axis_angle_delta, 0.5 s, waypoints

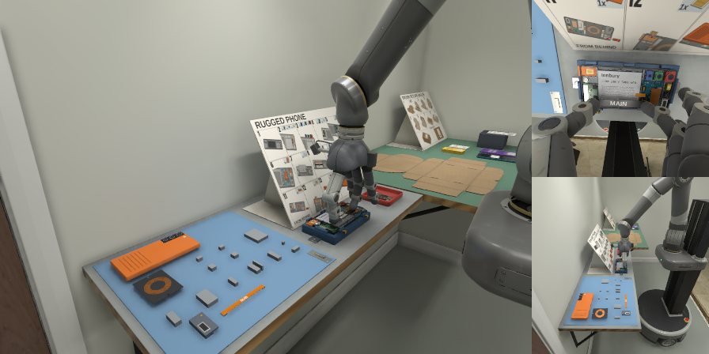R 429 17 862, 0 0 -100, -6 -100 0, 69, tips 0 -47 176, 30 100 173, 0 45 178, -30 104 172. Base. Camera 131 664 1183, 61 -72 -33, -76 -65 -1

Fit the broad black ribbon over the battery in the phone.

position: 0.0 0.0 -0.4; rotation: -0.17 -0.12 -0.98 0.5; gripper: 5.4; thumb: 0.0 0.6 -0.1; index: 0.0 0.0 0.0; middle: 0.0 -0.8 -0.1; ring: 0.0 0.6 -0.4
base: 0.0 0.0 0.0
